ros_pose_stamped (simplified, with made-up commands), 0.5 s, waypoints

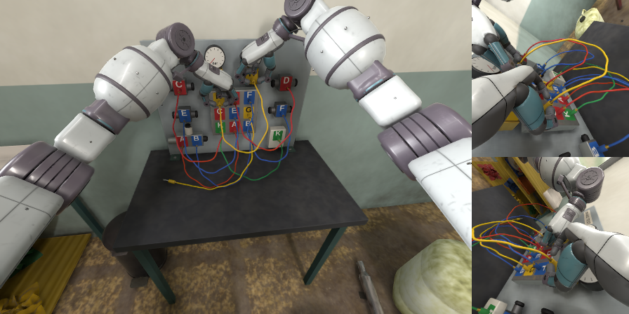R 950 -96 347, 37 2 -93, -7 100 0, 11, tips 25 36 133, 27 80 136, 9 55 85. L 943 27 268, 36 3 -93, -7 100 0, 11, tips 25 -36 134, 26 -80 136, 8 -56 85. Base. Head -3 38. Camera 255 -4 557, 79 -3 -62, -4 -100 0
right_pose: {position: {x: 0.9496, y: -0.0955, z: 0.3470}, orientation: {x: -0.034, y: 0.982, z: 0.005, w: 0.187}}
right_gripper: {position: 0.0112}
right_thumb: {thumb_x: 0.0249, thumb_y: 0.0357, thumb_z: 0.1335}
right_index: {index_x: 0.0265, index_y: 0.0800, index_z: 0.1356}
right_middle: {middle_x: 0.0085, middle_y: 0.0547, middle_z: 0.0852}
left_pose: {position: {x: 0.9428, y: 0.0270, z: 0.2678}, orientation: {x: -0.037, y: 0.983, z: 0.007, w: 0.181}}
left_gripper: {position: 0.0111}
left_thumb: {thumb_x: 0.0248, thumb_y: -0.0362, thumb_z: 0.1336}
left_index: {index_x: 0.0260, index_y: -0.0796, index_z: 0.1355}
left_middle: {middle_x: 0.0084, middle_y: -0.0558, middle_z: 0.0854}
base: {forward: 0.0000, left: 0.0000, turn_left: 0.000}
head: {pan: -0.044, tilt: 0.665}

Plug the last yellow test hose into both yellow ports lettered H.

right_pose: {position: {x: 0.9362, y: -0.0970, z: 0.3430}, orientation: {x: -0.037, y: 0.978, z: 0.007, w: 0.206}}
right_gripper: {position: 0.0101}
right_thumb: {thumb_x: 0.0243, thumb_y: 0.0367, thumb_z: 0.1334}
right_index: {index_x: 0.0261, index_y: 0.0794, index_z: 0.1356}
right_middle: {middle_x: 0.0086, middle_y: 0.0547, middle_z: 0.0922}
left_pose: {position: {x: 0.9296, y: 0.0279, z: 0.2628}, orientation: {x: -0.032, y: 0.978, z: 0.008, w: 0.207}}
left_gripper: {position: 0.0105}
left_thumb: {thumb_x: 0.0247, thumb_y: -0.0361, thumb_z: 0.1336}
left_index: {index_x: 0.0260, index_y: -0.0799, index_z: 0.1355}
left_middle: {middle_x: 0.0084, middle_y: -0.0546, middle_z: 0.0924}
